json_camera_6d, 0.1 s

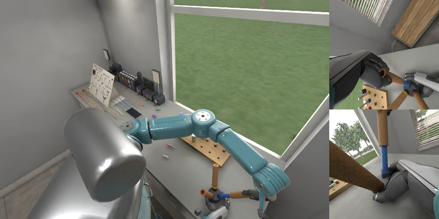R 254 434 772, 8 -33 94, 100 -1 -9, 60, tips 15 9 124, 23 85 126, 7 84 125. L 334 336 606, -32 49 81, -94 -27 -21, 20, tips 15 -28 124, 24 -62 125, 7 -64 125. Base. Camera 863, -6 -76 -65
{"right": {"position": [0.254, 0.434, 0.772], "rotation": [-0.039, -0.945, -0.326, 0.996, -0.011, -0.087], "gripper": 0.060, "thumb": [0.015, 0.009, 0.124], "index": [0.023, 0.085, 0.126], "middle": [0.007, 0.084, 0.125]}, "left": {"position": [0.334, 0.336, 0.606], "rotation": [-0.120, 0.826, -0.550, -0.940, -0.274, -0.205], "gripper": 0.020, "thumb": [0.015, -0.028, 0.124], "index": [0.024, -0.062, 0.125], "middle": [0.007, -0.064, 0.125]}, "base": [0.000, 0.000, 0.000]}

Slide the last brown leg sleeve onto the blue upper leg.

{"right": {"position": [0.254, 0.434, 0.772], "rotation": [-0.039, -0.944, -0.327, 0.996, -0.011, -0.088], "gripper": 0.045, "thumb": [0.016, 0.033, 0.121], "index": [0.022, 0.074, 0.125], "middle": [0.007, 0.072, 0.123]}, "left": {"position": [0.323, 0.353, 0.631], "rotation": [-0.120, 0.826, -0.551, -0.939, -0.275, -0.207], "gripper": 0.005, "thumb": [0.016, -0.039, 0.121], "index": [0.023, -0.057, 0.124], "middle": [0.006, -0.057, 0.123]}, "base": [0.000, 0.000, 0.000]}
